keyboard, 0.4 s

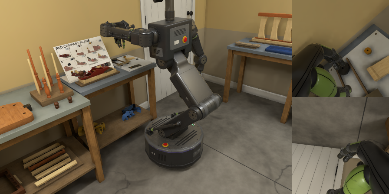R 302 1009 1934, -11 -4 99, -20 98 2, 70, tips 15 5 124, 24 89 125, 6 90 126, -10 40 66, -22 39 60. L -253 529 1962, 0 100 -2, 60 -2 -80, 42, tips 15 -19 125, 24 -75 126, 6 -76 126, -10 -41 66, -22 -39 59. Base. Camera 1443, -3 48 88, 100 7 0

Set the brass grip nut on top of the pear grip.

R> x1 L> d2 f51 w93 e4
